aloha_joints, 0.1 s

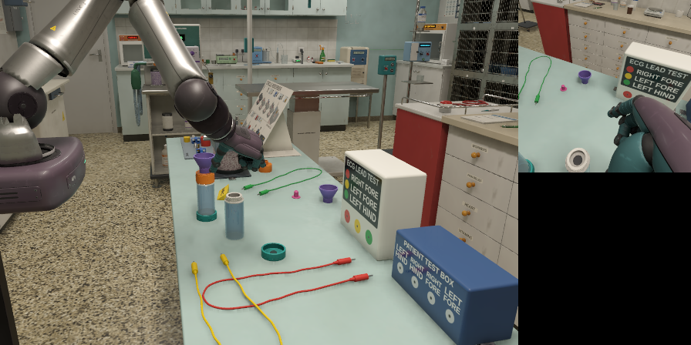R joints -34 47 -61 121 -74 -71 95, 492 41 195, -6 50 -86, 99 12 0, 71, tips 15 -11 123, 16 106 124, 5 44 76, -10 40 71, -21 37 66. Torso joints 763. Base. Camera 346 -882 486, 20 93 -31, 98 -21 0
[-0.596, 0.820, -1.058, 2.110, -1.292, -1.240, 1.659, 0.74, 0.015, -0.011, 0.123, 0.016, 0.106, 0.124, 0.005, 0.044, 0.076, -0.010, 0.040, 0.071, -0.021, 0.037, 0.066, 0.763, 0.000, 0.000, 0.000]

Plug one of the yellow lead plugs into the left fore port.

[-0.596, 0.821, -1.058, 2.110, -1.292, -1.240, 1.659, 0.75, 0.015, -0.012, 0.123, 0.015, 0.106, 0.124, 0.006, 0.043, 0.074, -0.009, 0.040, 0.069, -0.021, 0.039, 0.061, 0.763, 0.000, 0.000, 0.000]
